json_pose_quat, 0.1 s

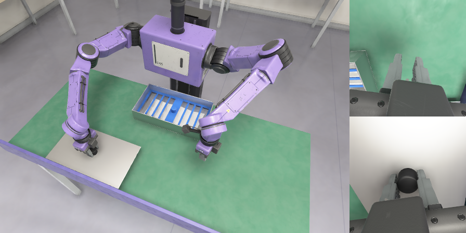R 644 -150 41, -1 0 -100, 100 7 -1, 33. L 499 332 160, 0 0 -100, 99 -16 0, 22. Base. Camera 891 383 923, -54 -25 -81, -43 90 1
{"right": {"position": [0.644, -0.150, 0.041], "rotation": [0.001, -0.680, -0.733, 0.004], "gripper": 0.033}, "left": {"position": [0.499, 0.332, 0.160], "rotation": [0.001, -0.762, -0.648, 0.000], "gripper": 0.022}, "base": [0.000, 0.000, 0.000]}

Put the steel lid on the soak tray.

{"right": {"position": [0.642, -0.148, 0.095], "rotation": [0.000, -0.681, -0.733, 0.003], "gripper": 0.000}, "left": {"position": [0.497, 0.333, 0.161], "rotation": [0.000, -0.762, -0.648, -0.001]}}
